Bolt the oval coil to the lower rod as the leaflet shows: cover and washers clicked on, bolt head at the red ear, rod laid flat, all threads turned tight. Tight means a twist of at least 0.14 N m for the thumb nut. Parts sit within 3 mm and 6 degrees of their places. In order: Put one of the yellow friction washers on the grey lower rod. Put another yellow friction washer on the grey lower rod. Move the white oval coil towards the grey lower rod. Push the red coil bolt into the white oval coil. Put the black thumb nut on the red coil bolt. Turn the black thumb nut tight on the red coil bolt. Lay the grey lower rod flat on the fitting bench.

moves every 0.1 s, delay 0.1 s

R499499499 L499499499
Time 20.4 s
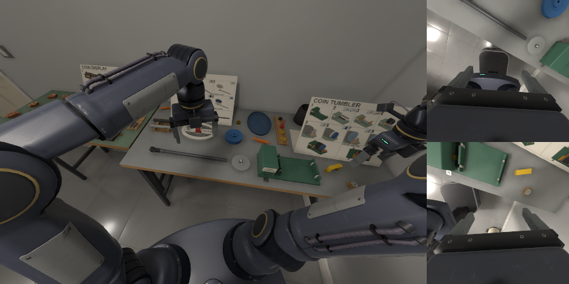C549 R623606314500600500597500523110e565539262 L483595331500600500597500523110e438540267

B505498499
B518494495
B533490490
B542487488
B542486488
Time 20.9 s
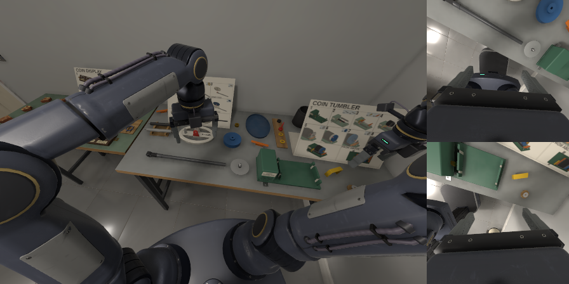C549 R623605315500600500597500523110e565539261 L483595331500600500597500523110e438540265

B534489490
B520494494
hold
hold
hold
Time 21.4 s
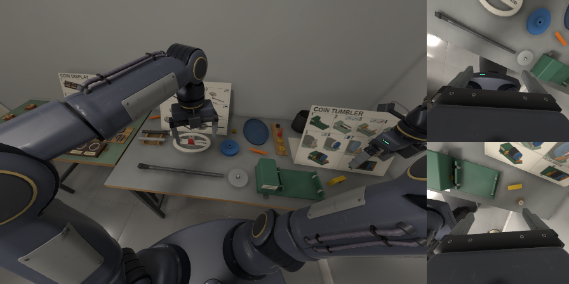C550 R623605314500600500597500523110e565539261 L483595330500600500597500523110e438540266

hold
hold
R499499499 L499500499
hold
hold
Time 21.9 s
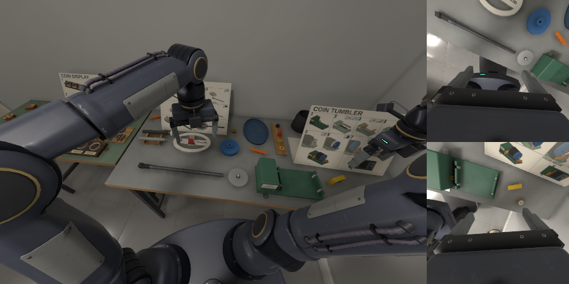C549 R623605314500600500597500523110e565539262 L483595331500600500597500523110e438540267

hold
R495500497500499500460 L496502500500502501460
R473504487500497500460 L478518503500515504460
R448508478500494499460 L459534507500528507460
R434510475500491499500 L451539508499535509500
R433510481499490500500 L456535508498537511500
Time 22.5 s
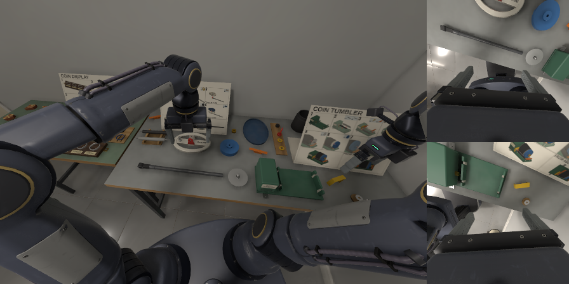C549 R612608310501600500596499528110e559539251 L474603333494600500600506502110e434541267

R432511494499489500460 L461533509496538512460
R434509509499488500460 L462531509495538512462
R446507531499487500470 L463530508494537511500
R461505549499487500500 L464529507492536511500
R477510562499486501500 L464530507490536512500
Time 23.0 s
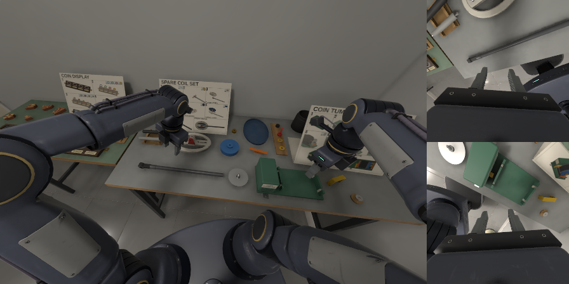C549 R579613311503600499588498547039e556541238 L453620338475597503575521438045e430543271

R492517567499486501500 L463531508489536512500
R507523564499487500500 L463532508488535512500
R517528563500487500500 L461534507487534512500
R525532559500488500500 L463533506488530511500
R530535554500488499500 L468531505489524509500
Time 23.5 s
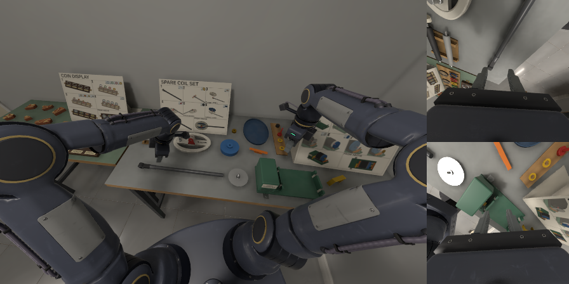C549 R577623344503600497574499567037e569541271 L433638342457590505517513402045e427547279

R532538552500489499500e520526559 L474527504492517507500
R530539548500490499500 L481522503495511504500
R525538538500492500500 L487518501
R518536529501495500500 L490516500
R511529515501498499500 L495509499501500500500
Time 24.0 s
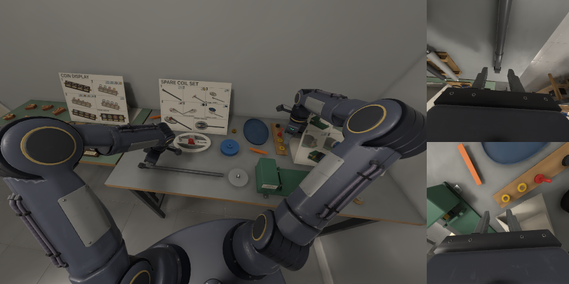C550 R591642370504600496560501580037e579554300 L421652344449586506488500401045e425551286

R505522506 L498503499
R502511500
L500499499500500500500
hold
hold
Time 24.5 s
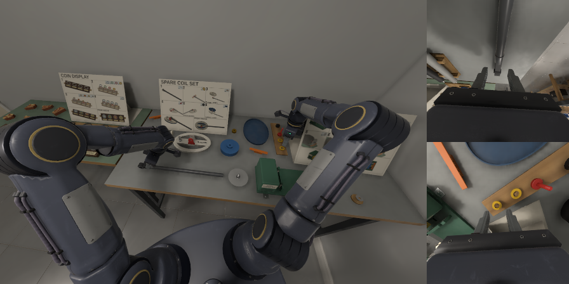C549 R594652374505600497559500581037e581559306 L420654345449586507487500401045e425552287

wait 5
R499498498 L498499498
hold
hold
hold
R499510499500499500500 L492511499
R498520498 L485521500
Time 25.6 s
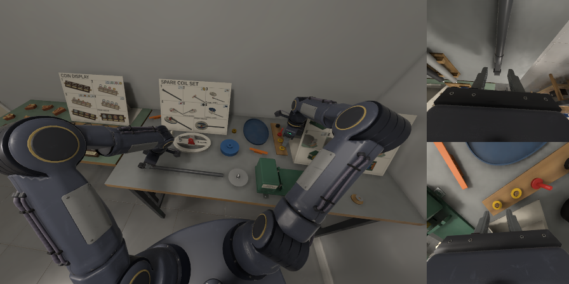C549 R594652374505600497559500581037e581559306 L420654345449586507487500401045e425552287

R498523498 L483524500500499500500
R499517498 L487519500
R500512498500500500500 L490514499
R499509498 L493509499
L496504499
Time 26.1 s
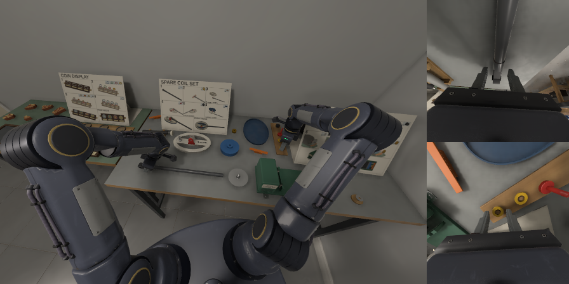C550 R594662374505600496558500582037e582562309 L413664345449586506488500401045e423556292

hold
L499500499
R499499499500500500463 L499500499500500500460
L500500499500500500460
L500499499500500500460
R500499499
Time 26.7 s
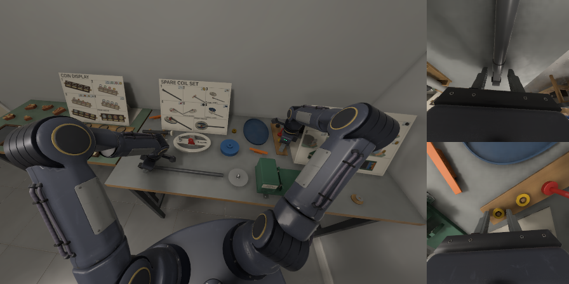C550 R593663374505600496558500582037e582563309 L412666345449586506488500401040e423557292

L499499499500500500468
hold
hold
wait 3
R487477497499500502500 L508476500503496497500
R473457495496500505500 L519456501506491494500
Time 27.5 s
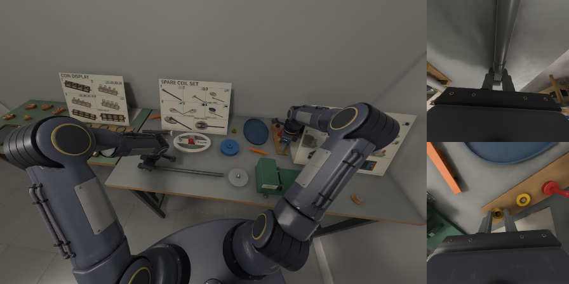C550 R594663374505600496558500582025e582563309 L412666345449586506488500401017e423557292

R455457491493500511500 L531458502510483489500
R441470490489500516500 L540475504513475484500
R435480489486500519500 L541487505513471481500
R432482488485500522500 L540492505512471481500
R430482487484500523500 L538494503510471481500
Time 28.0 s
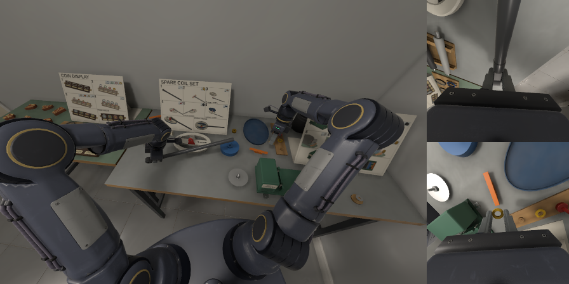C549 R569646370484597482555524580025e578559308 L429650347466594508526517405017e423550283

R429483487484500524500 L539495503509470480500
R428484486484500524500 L538496504507469480500
R431485485485500523500 L536498504505469480500
R433488484486500521500 L536498503503468479500
R439493484488500518500e499516516 L535498503501469479500
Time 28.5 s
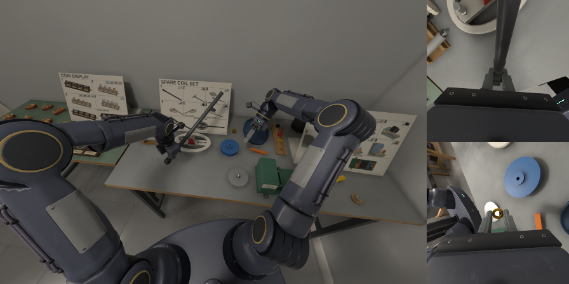C550 R533637363448574457536565567025e576565316 L449648349496599511578510438017e424549281

R448498484491500513500 L536497503499469479500
R461504485495501508500 L537497504497469480500
R475507487498501504500 L537496504496470480500
R485507490 L538496503494471479500
R493504494 L539497503492471479500
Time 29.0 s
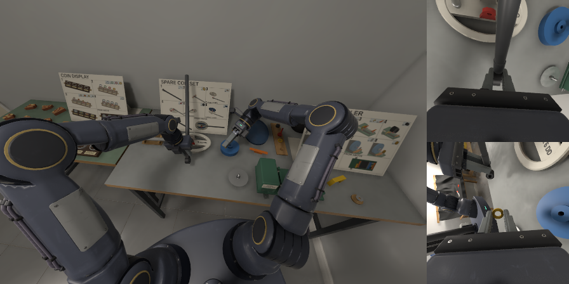C550 R509637356435555448522579557025e575569321 L469647352525596514597476492017e425550283

L540497504491472479500
R500500499 L540496504490475481500
L538496503490479484500
L530496503493485488500
L521497502496490492500
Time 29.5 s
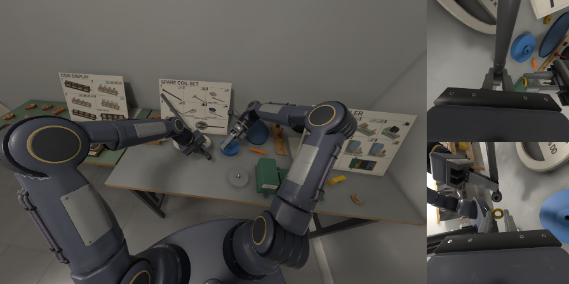C550 R508639354434555448522579557025e575569321 L490645354551585516574448543017e427553288

L509498500498496496500
L503498499
L499499499501500500500
hold
hold
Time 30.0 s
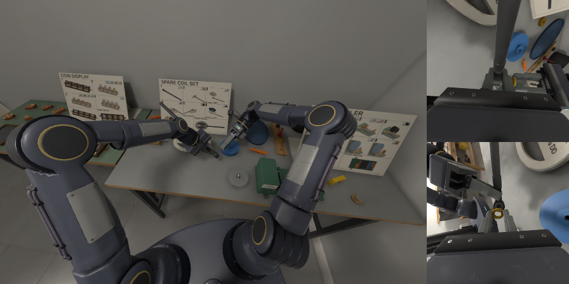C550 R508639354434555448522579557025e575569321 L496645355556581517566445551017e427554290

hold
hold
R493505496501501500500
R488510493
R488510492501501500500
R491507493
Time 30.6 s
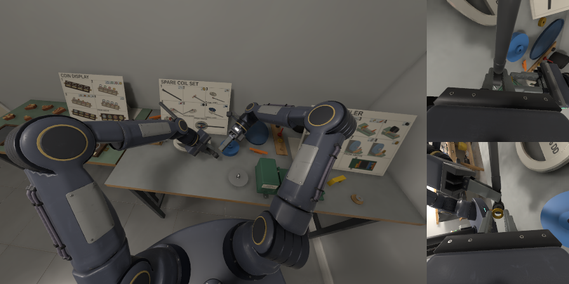C550 R505641353434555449522579557025e575570322 L495645355556581517566444551017e427554290

R493504494
R495503495
R496503496
R495503496
R494503495
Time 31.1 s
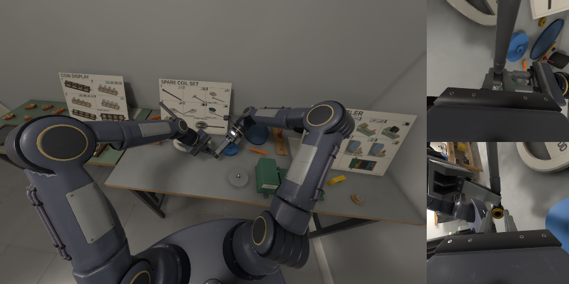C550 R502644351434556450523579558025e574570322 L495645355555581517566445551017e427554290

R494504494
R493504494
R493504494
R493504494
R493504494
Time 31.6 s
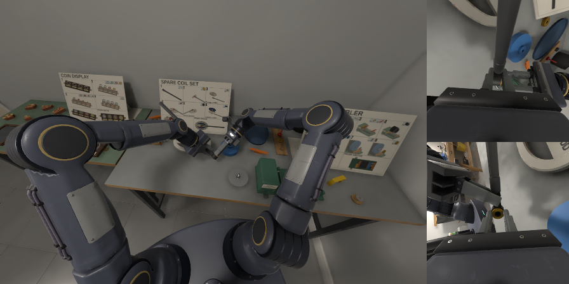C550 R500645350434556450523578558025e574570322 L494646354554583516567446551017e428554290

R494503494
hold
hold
hold
R499499498
R503495501500499500511
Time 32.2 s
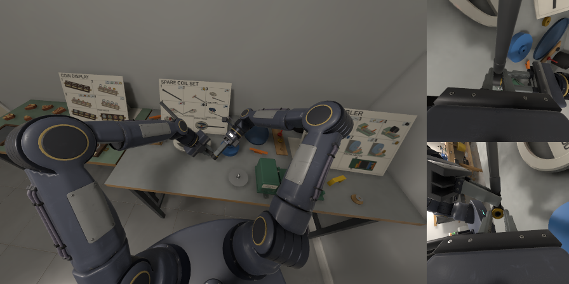C550 R500645350434556450523578558025e574570323 L494646354554583515568447550017e428554290

R502496501
R500498499500500500500
hold
hold
hold
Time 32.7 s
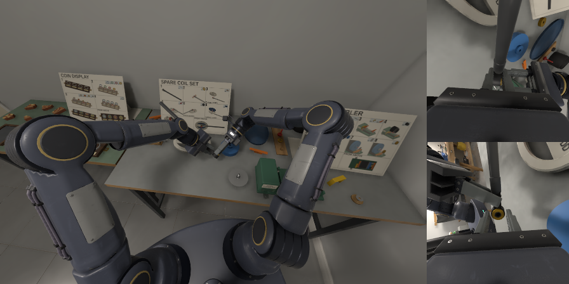C550 R501644350434556450523578558036e574570322 L495645355556581517566444551017e427554290

R520492511500505491500 L490501499490491507500
R540486523500510482500 L481503500480482514500
R547487524499515474500 L479503500478477518500
R544495520499519469500 L480503500480474518500
R540499517499522469500 L481502499483471516500
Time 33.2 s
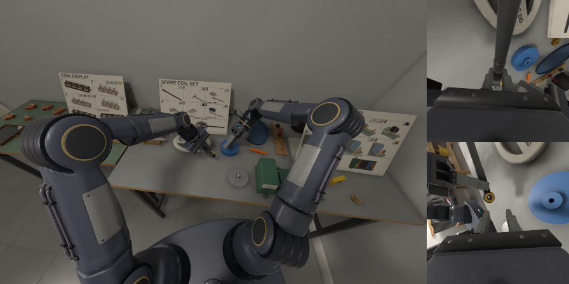C550 R514640358442570458547571552036e572564317 L489646355539592508558469575017e438552289

R538500515500525470500 L483501500486469513500
R536500514500528472500 L485501500487467507500
R534500514501530475500 L486500500488466500500
R532500513501532479500 L488500500486468493500
R532500512500534481500 L490499500484471488500
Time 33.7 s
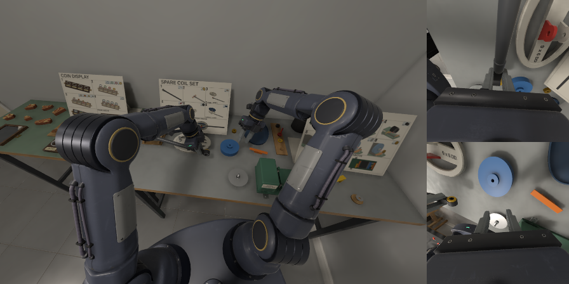C550 R535641367470593478593534516036e567555309 L481647356523597497508501600017e449553291

R531500511499535484500 L491499499481475484500
R531500511499537486500 L490498499479477482500
R530500510499538489500 L490498499479481482500
R530499509499538491500 L491497499480486484500
R530499509498539493500 L492497499484490488500
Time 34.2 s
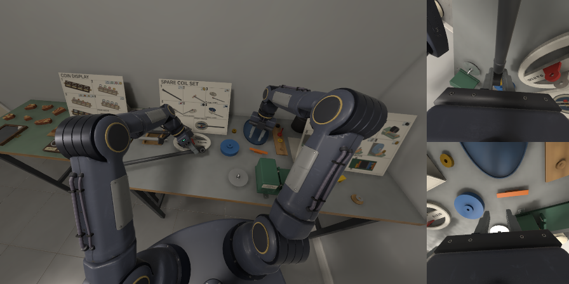C550 R552641373487599489588507453036e564552307 L476647356553583482469539587017e438559298

R530500509497539494500 L493498499489494492500
R530500509497539495500 L496499499495497496500
R530500510497538495500 L498499499498499499500
R531501510497538495500
R533502511498539494500
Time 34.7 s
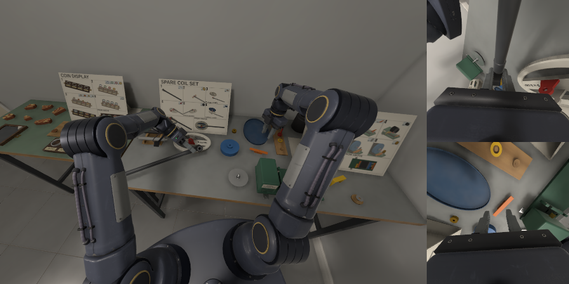C550 R568641379491599492536495407036e563554311 L474646356566571475466558574017e432565303

R535503511499539493500
R537504512501538492500
R535506512503534492500
R532507510503528492500
R525509508503519494500
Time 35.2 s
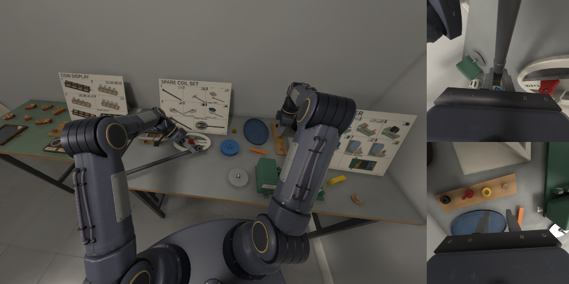C550 R587644386499600495467495406036e563560318 L473646356566571475466558574017e432565303

R517511505502512496500
R510514502501507498500
R504515500501502499500
R501509499
R499503499
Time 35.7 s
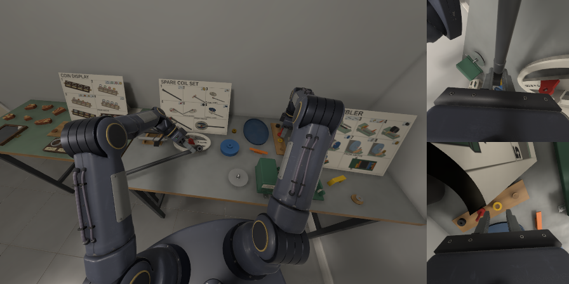C550 R596651388504600497447500415036e564565322 L473646356566571475466558574017e432565303

hold
hold
hold
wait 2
R499509499
R499520499
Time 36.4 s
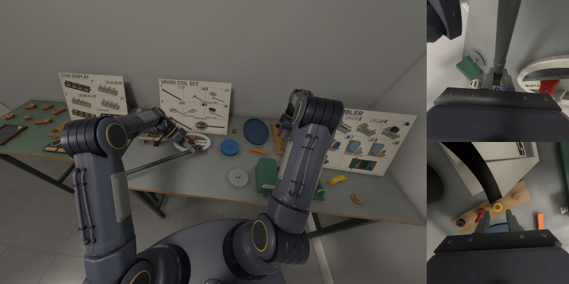C550 R596652388504600497448500415036e564565322 L473646356566571475466558574017e432565303

R499523499
R500517499
R499512499
R499508499
R499504499
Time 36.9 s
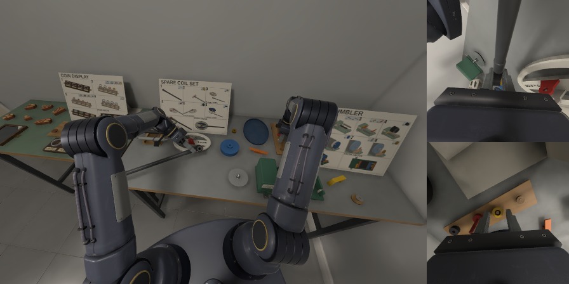C550 R596662389504600497448500415036e564568325 L473646356566571475466558574017e432565303

hold
hold
R499498499500500500464
hold
hold
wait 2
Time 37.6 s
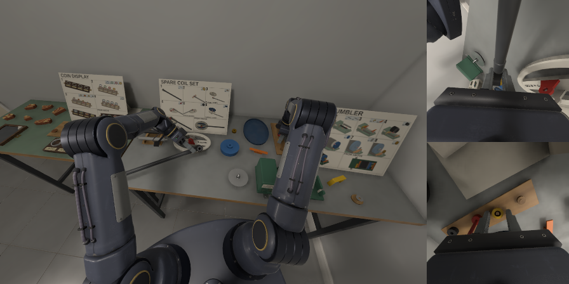C550 R595663389504600497448500415029e564569326 L473646356566571475466558574017e432565303

hold
hold
hold
hold
L500499499
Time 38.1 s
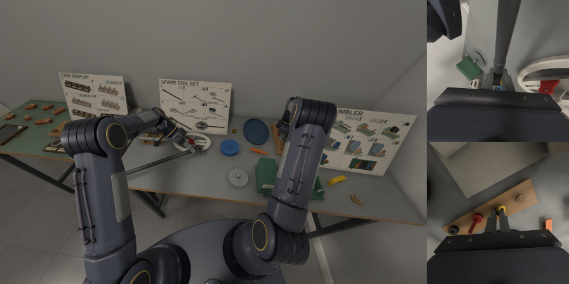C549 R595662389504600497448500415007e564569326 L474646356566571475466558575017e433565303

hold
R501503499500500499500
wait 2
R501500499
R501498499500500500533
hold
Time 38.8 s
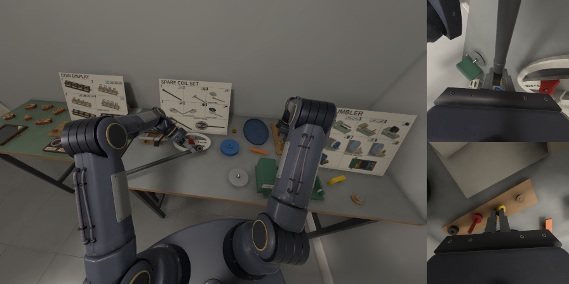C549 R595662389504600497448500415007e564569326 L474646356566571475466558575017e433565303

hold
hold
hold
hold
hold
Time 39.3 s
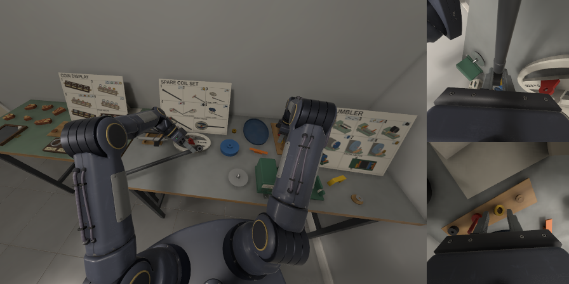C550 R595662389504600497448500415040e564569326 L474646356566571475466558574017e432565303

hold
R499496498501511499500e500499500
R499494498501522498500
R499494499501529497500
R500496499500531497500
R500497498500532498500
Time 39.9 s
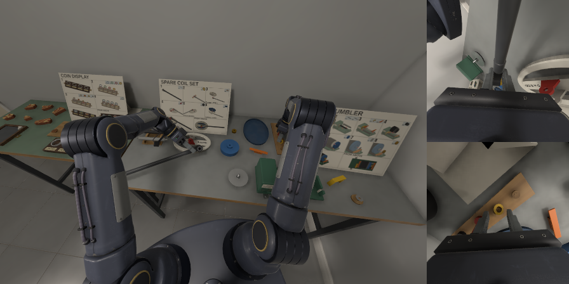C550 R595660389506600497427502431040e562568326 L474646356566571475466558575017e432565303

R500498498501532498500
R500498497501533497500
R500498497501532497500
R500499497501532498500
R500500496501530498500
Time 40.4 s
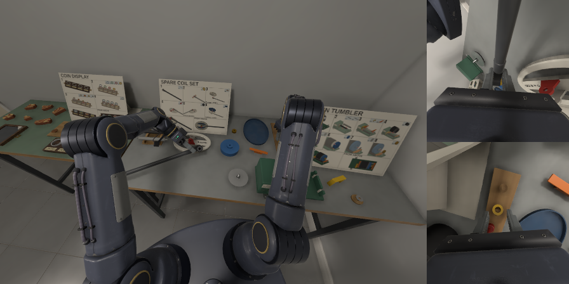C550 R596660388507600494401506484040e558569328 L474646356566571475466558574017e432565303

R500504497500519498500
R500508497
R500510498
R500509498
R500505498
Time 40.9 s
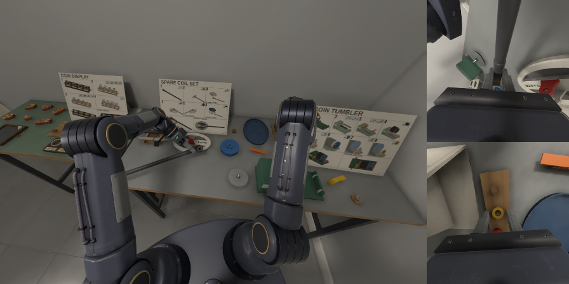C550 R596663387507599492401508514040e556571330 L474646356566571475466558574017e432565303

R500501498500500500461
hold
R499498499
hold
hold
